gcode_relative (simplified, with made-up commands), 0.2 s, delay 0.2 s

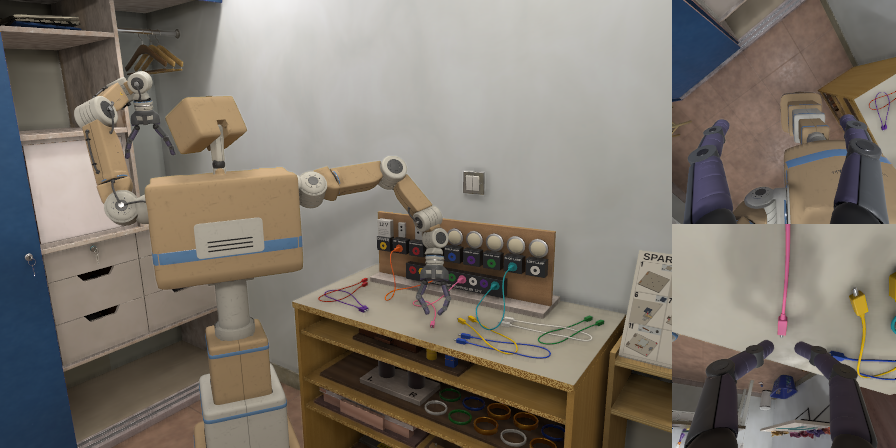R -147 -626 54, -32 20 -93, -53 -85 0, 24, tips 0 -20 146, 0 20 147. L 333 197 588, 15 -1 -99, 0 -100 1, 126, tips 0 75 146, 0 -74 147. Base. Camera -1587 129 741, 93 -28 -23, -30 -95 -5

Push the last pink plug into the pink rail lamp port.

T1 G91 G1 X0.6 Y0.9 Z-16.2 A0.0 B0.0 C-1.0 S23.3
